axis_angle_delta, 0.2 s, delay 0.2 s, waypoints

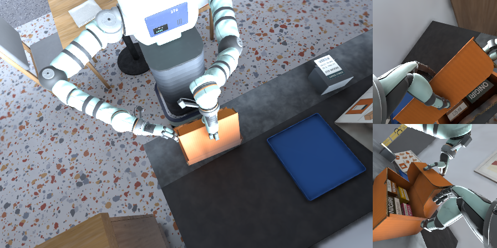R 585 -177 915, 38 44 -82, 53 62 58, 53, tips 13 6 104, 17 72 105, 3 73 106. L 626 -35 963, -29 0 -96, -96 0 29, 57, tips 11 0 105, 18 -69 105, 3 -70 105. Base. Camera 885 -132 1682, -39 4 -92, 37 92 -12

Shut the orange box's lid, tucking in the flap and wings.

right position: -1.3 -3.0 -1.7; rotation: -0.23 0.77 0.60 0.1; gripper: 5.4; thumb: 0.0 0.0 0.0; index: 0.0 0.0 0.0; middle: 0.0 0.0 0.0
left position: -1.9 0.1 -2.2; rotation: 0.00 -1.00 0.00 10.1; gripper: 4.1; thumb: 0.1 -0.8 0.0; index: 0.0 0.2 0.0; middle: 0.0 0.2 0.0
base: 0.0 0.0 0.0
